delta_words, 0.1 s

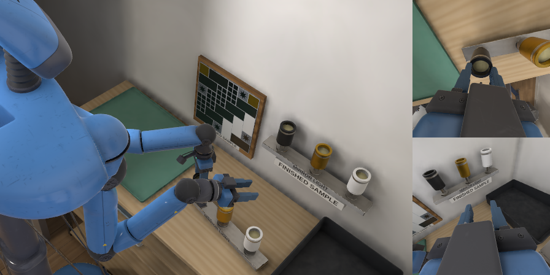R 231 1214 918, 90 32 30, 32 0 -95, 42. L 87 1414 1127, 0 100 0, 29 0 -96, 44. Base. Camera 1573, 5 73 68, 100 -8 0

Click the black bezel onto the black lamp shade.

R right 0 L down 6 tipaway 0 B500500500
